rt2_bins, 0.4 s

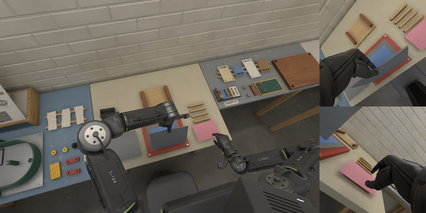R 330 -251 894, 48 2 -88, 88 3 48, 14, tips 13 21 104, 12 58 105, 6 36 62, -8 34 55, -18 33 50. L 411 9 1013, -57 0 -83, -83 0 57, 0, tips 13 -31 105, 14 -45 106, 6 -37 56, -8 -35 50, -18 -34 45. Base. Camera 205 153 1830, 38 -15 -91, -26 -96 5

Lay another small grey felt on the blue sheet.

0 131 130 112 130 86 128 212 128 128 128 128 128 128 128 128 128 128 128 128 128 128 128 131 130 103 137 128 130 254 128 128 128 128 128 128 128 128 128 128 128 128 128 128 128 128 128 128
